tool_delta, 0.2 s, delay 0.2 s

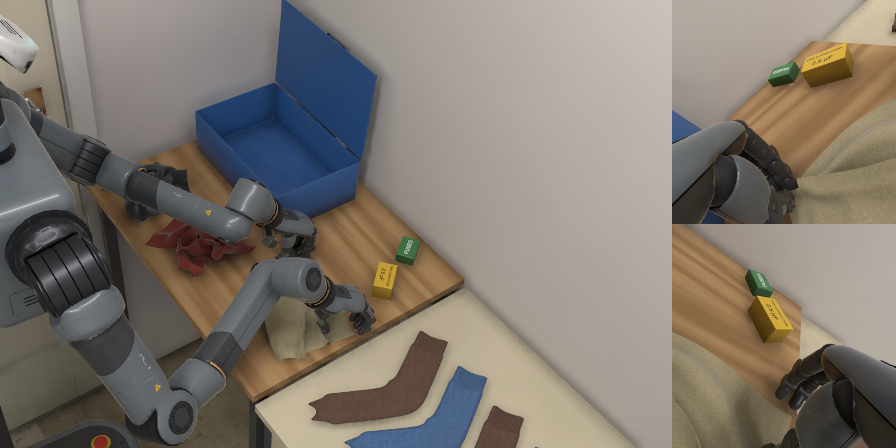R 108 1418 1151, 1 100 0, 92 -1 40, 45, tips 17 15 123, 26 77 125, 6 77 124, -15 77 121. L 14 1426 1335, 0 100 -1, -88 0 -48, 0, tips 16 -44 121, 24 -56 124, 6 -55 123, -13 -52 121. Base. Camera 2242, 5 70 71, 100 -7 0

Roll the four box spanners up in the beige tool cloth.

R500507498500500496498t499501500i500500500m500499500r500500500 L499500502500500500500t504480491i499515494m500505498r500501500 B500500500
